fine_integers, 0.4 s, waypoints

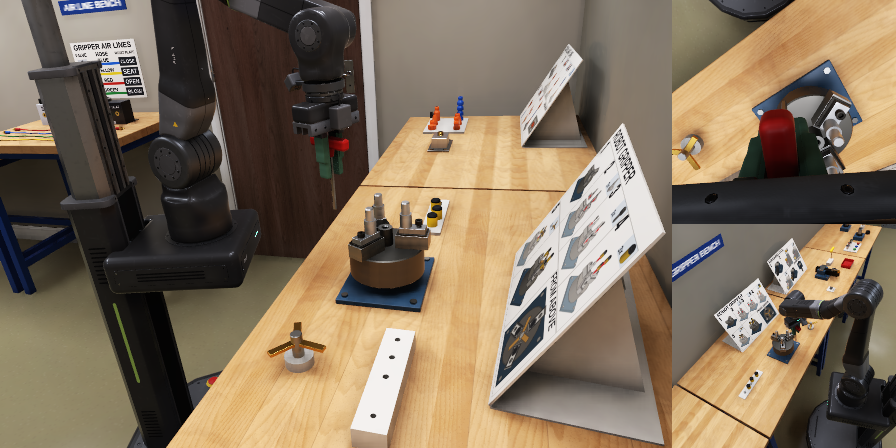R 393 -213 220, 0 0 -100, 69 73 0, 17. Base. Camera 459 -1055 495, -7 91 -41, 100 4 -8
39302,-21312,21963,11638,29159,21,1732,0,0,0

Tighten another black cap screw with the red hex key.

40024,-18352,21970,-781,31387,46,0,1,-8,0
